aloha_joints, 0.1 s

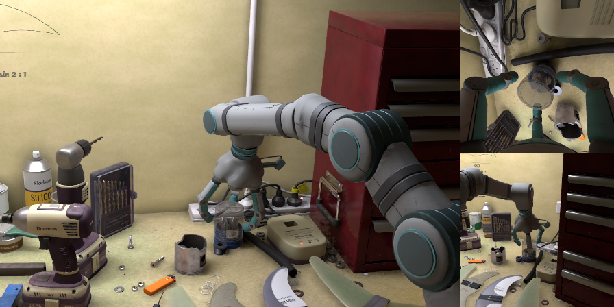R joints 82 36 11 59 -1 59 -140, 49 -762 981, 2 -27 -96, 53 82 -22, 88, tips 0 -53 179, 47 27 179, -47 27 179. Camera 622 442 1618, -40 -85 -34, -91 41 4
[1.435, 0.625, 0.194, 1.022, -0.025, 1.026, -2.443, 0.48, 0.000, -0.053, 0.179, 0.047, 0.027, 0.179, -0.047, 0.027, 0.179]

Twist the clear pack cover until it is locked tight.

[1.439, 0.767, 0.119, 0.862, -0.014, 1.223, -2.452, 0.48, 0.000, -0.053, 0.179, 0.047, 0.027, 0.179, -0.047, 0.027, 0.179]
